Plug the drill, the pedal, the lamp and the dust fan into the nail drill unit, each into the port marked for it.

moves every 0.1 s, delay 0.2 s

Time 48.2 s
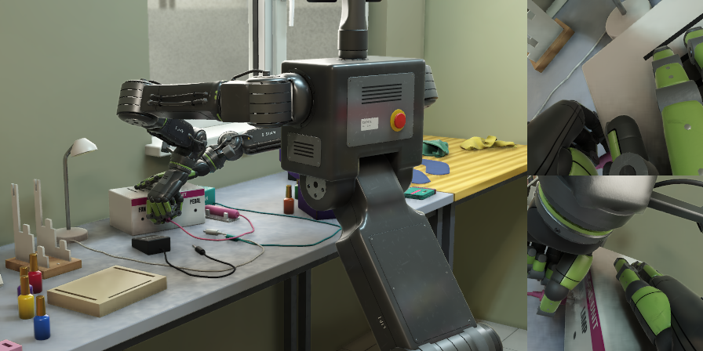C511 R443626792472592474407467483029t555604575i527643597m506652603r483646597l461623585e552576808 L441634769514598510577483562000t513463604i518441609m507455563r490457556l478458551e434551715

R507526491 L493497512
R507526491m502493507r501484514
Rm501493507l503483514
R507526492r500484514
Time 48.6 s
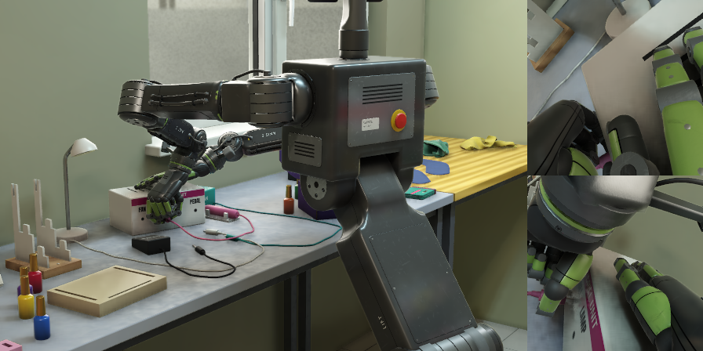C511 R442626792471592474407466483029t555604575i527643597m506652603r484646597l462623585e551577808 L441634769514598510577483562000t512463604i518441609m507455563r490457556l478458551e434551715

Rr500484514l502483514
Rm501494506
Rm501494506r500484514
Rm501495506 L492497512
Rm501495505 L492497513
Rm501495505 L492498513
R507527492m501495505r500484515 L492498513
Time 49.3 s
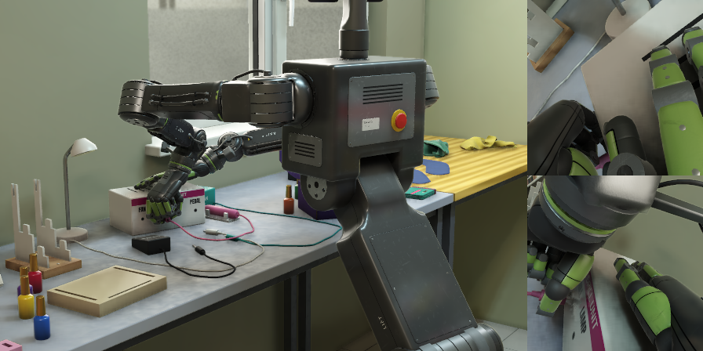C511 R442626792470592475408465483029t555604575i527643597m505652604r483645597l460622586e551577808 L440634769514598510577483562000t512462604i518441609m507455563r490457556l478458551e434552715

Rm501496504l503484513
hold
Rm500496504l502484513 L496498507
hold
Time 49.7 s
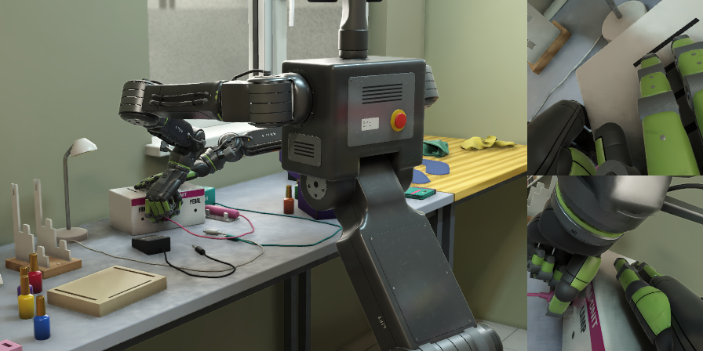C511 R442626792470592475408465482029t555604575i527643597m505652603r483645597l461623585e551577808 L439634771514598510577483562000t513463604i518441609m507455563r490457556l478458551e435551716

Rm500497504l502484514 L496498507
L495498508
Rl502484514
Rm500497503r500483515 L495498508501501500500
Rr500483515 L495498507
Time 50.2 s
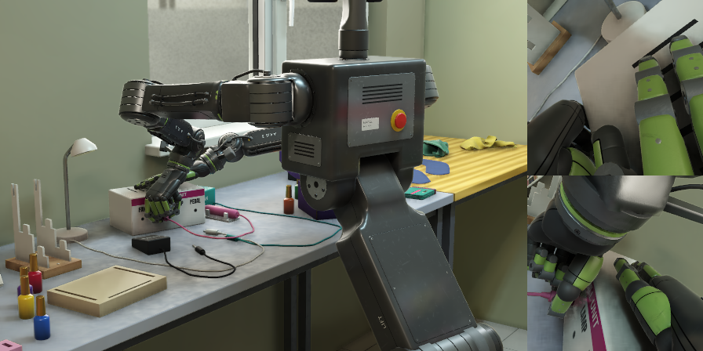C511 R442627792470592475408465482029t555604575i527643597m504653603r482645597l460623585e552577808 L439634771514598510577483562000t513463604i518441609m507455563r490457556l478458551e435552716

L498498504
Rm501497503 L499498501
L500498499
Rr500483515 L501499499
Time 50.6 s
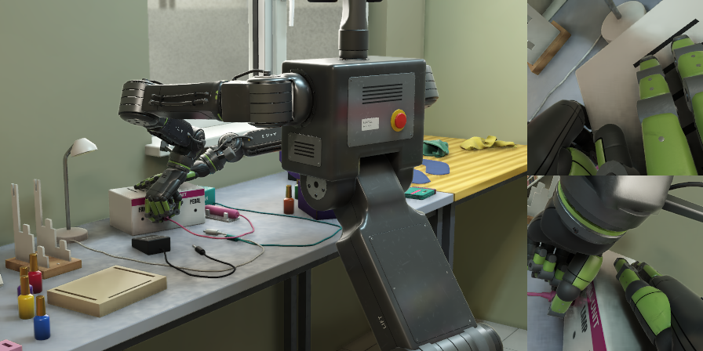C511 R442627792470592475408465482029t555604575i527643597m504653603r482645597l460623585e552577808 L439633771514598510577482561000t514463604i518441609m507455563r490457556l478458551e435551715

hold
hold
R507521493m500498502 Lt503489495i503514492
R506516495 Lt500498499i500503499
R504509497r499483515l501484514 Lt500502500i500499500
